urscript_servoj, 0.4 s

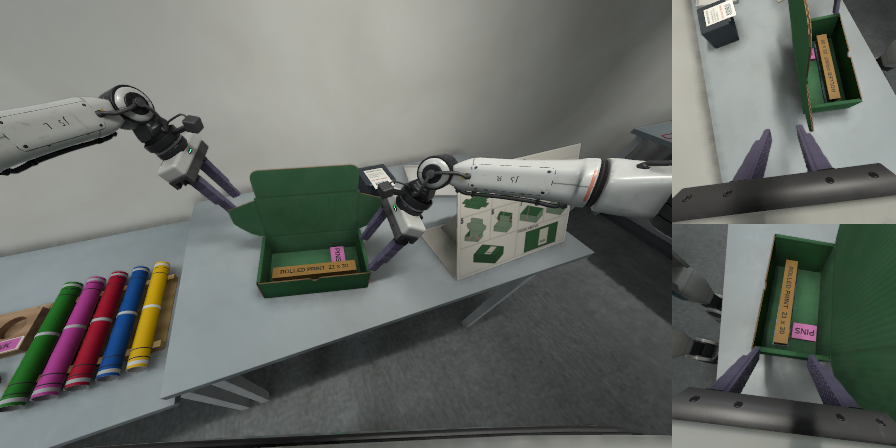R joints 89 38 -107 88 -70 56 -53, 495 -103 92, -3 41 -91, 100 8 0, 87. L joints 96 42 -104 64 -62 71 -69, 603 255 182, 10 -37 -92, -99 -10 -6, 46. Torso joints 385. Base. Camera 149 -3 573, 68 -2 -74, -3 -100 0
servoj([1.5511, 0.6602, -1.8641, 1.5404, -1.2282, 0.9829, -0.9213]) # right
rq_move(81) # right
servoj([1.6842, 0.7398, -1.8145, 1.1150, -1.0852, 1.2427, -1.2004]) # left
rq_move(163) # left
set_torso([0.385])
set_base([0.000, 0.000, 0.0000])

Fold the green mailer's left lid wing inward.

servoj([1.5279, 0.6512, -1.8702, 1.5233, -1.2406, 0.9646, -0.9295]) # right
servoj([1.6555, 0.7223, -1.8141, 1.0997, -1.0899, 1.2170, -1.2045]) # left
set_base([0.000, 0.000, 0.0003])
